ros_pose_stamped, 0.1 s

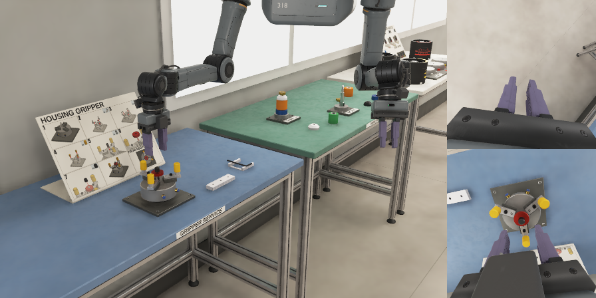R 541 -359 180, 1 0 -100, 94 -34 0, 48. L 427 331 238, 42 9 -90, 22 -98 0, 22. Base. Camera 1803 334 727, -88 -32 -36, -34 94 -1
right_pose: {position: {x: 0.5413, y: -0.3595, z: 0.1800}, orientation: {x: 0.820, y: 0.573, z: 0.003, w: 0.001}}
right_gripper: {position: 0.0485}
left_pose: {position: {x: 0.4271, y: 0.3307, z: 0.2377}, orientation: {x: -0.970, y: -0.106, z: -0.219, w: 0.025}}
left_gripper: {position: 0.0215}
base: {forward: 0.0000, left: 0.0000, turn_left: 0.000}

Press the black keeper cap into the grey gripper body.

right_pose: {position: {x: 0.5418, y: -0.3593, z: 0.2069}, orientation: {x: 0.820, y: 0.573, z: 0.001, w: 0.000}}
right_gripper: {position: 0.0813}
left_pose: {position: {x: 0.4271, y: 0.3308, z: 0.2377}, orientation: {x: -0.970, y: -0.107, z: -0.218, w: 0.025}}
